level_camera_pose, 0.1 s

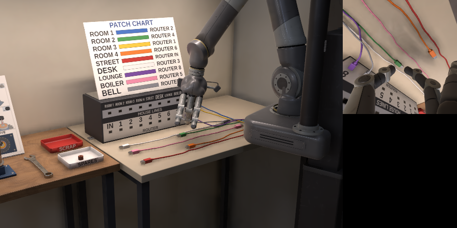R 67 523 1647, -16 99 0, -14 -2 -99, 22, tips 0 -24 176, 30 125 157, 0 21 178, -30 125 157. Base. Camera 604, 0 29 96, 100 0 0
R517631662484599500486498401022t500500500i500500500m500500500r500500500 B500500500

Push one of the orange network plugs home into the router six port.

R518631653487599497513499401022m500501500
